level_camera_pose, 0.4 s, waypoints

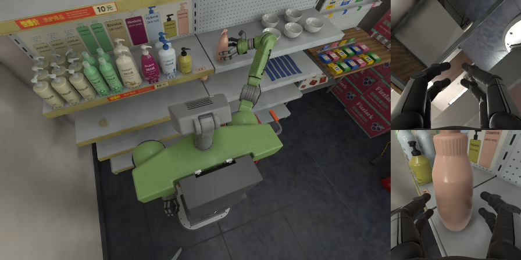R 169 753 959, -89 40 21, 23 0 97, 96, tips 18 -56 147, 18 56 147, -18 56 147, -18 -56 147. L -159 1411 91, 21 19 -96, 65 71 28, 20, tips 18 18 146, 18 -18 147, -18 -18 147, -18 18 147. Base. Camera 1863, 0 88 47, 100 0 0
R542688490411540521523500597096t500500500i500500500m500500500r500500500 L460853273521519404565571528020t500500500i500500500m500500500r500500500 B500500500

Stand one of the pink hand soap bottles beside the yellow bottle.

R542688489429539559564500577096r500499500 L460853273521519404565571528019i500501500
